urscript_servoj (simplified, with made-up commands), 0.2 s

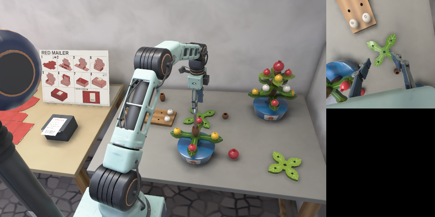R joints 12 49 -5 68 4 63 -95, 630 -155 104, -1 0 -100, 98 -20 -1, 74. Torso joints 287. Base. Camera -312 -261 890, 73 22 -64, 20 -97 -10
servoj([0.2069, 0.8575, -0.0813, 1.1867, 0.0656, 1.1060, -1.6632])
rq_move(119)
set_torso([0.287])
set_base([0.000, 0.000, 0.0000])

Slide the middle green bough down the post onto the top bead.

servoj([0.2158, 0.9077, -0.0765, 1.1448, 0.0611, 1.0788, -1.6782])
